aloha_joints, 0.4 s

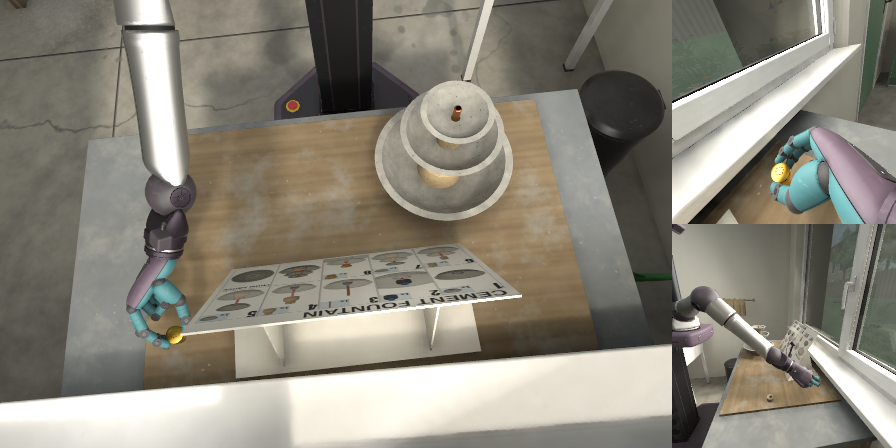R joints 44 78 31 65 2 -14 28, 767 -283 74, 69 37 -63, 45 -89 -3, 22, tips 15 28 124, 24 65 125, 6 65 125, -10 42 56, -22 42 51. Torso joints 743. Base. Camera 876 31 871, -34 -5 -94, 2 100 -6
[0.772, 1.358, 0.545, 1.137, 0.028, -0.250, 0.485, 0.23, 0.015, 0.028, 0.124, 0.024, 0.065, 0.125, 0.006, 0.065, 0.125, -0.010, 0.042, 0.056, -0.022, 0.042, 0.051, 0.743, 0.000, 0.000, 0.000]

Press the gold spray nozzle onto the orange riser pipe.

[0.846, 1.048, 0.503, 1.580, 0.112, -0.390, 0.537, 0.08, 0.016, 0.041, 0.121, 0.023, 0.057, 0.123, 0.006, 0.059, 0.122, -0.010, 0.042, 0.056, -0.021, 0.041, 0.052, 0.743, 0.000, 0.000, 0.000]
